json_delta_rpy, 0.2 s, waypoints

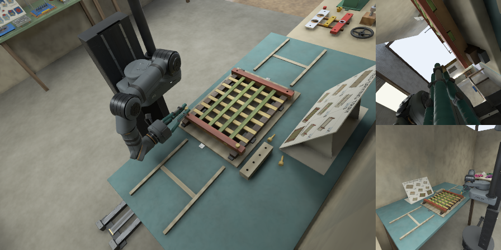R 295 39 100, -1 100 0, 8 1 -100, 21. Base. Camera 895 -349 869, -53 33 -78, 70 69 -18

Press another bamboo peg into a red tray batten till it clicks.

{"arm": {"position": {"x": 0.1, "y": -0.1, "z": -2.8}, "rotation": {"roll": -0.2, "pitch": 0.0, "yaw": 0.0}, "grip": 0.10}}
